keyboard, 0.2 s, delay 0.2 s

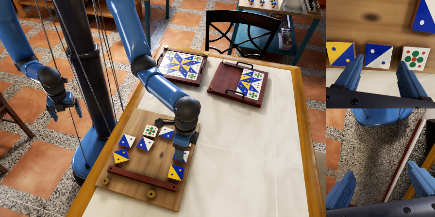R -418 771 649, 0 100 0, 98 0 21, 94. L 76 717 444, 1 100 1, 40 -1 92, 61. Base. Camera 1793, 0 74 67, 100 -1 0

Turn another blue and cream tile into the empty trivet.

L> d1 f1
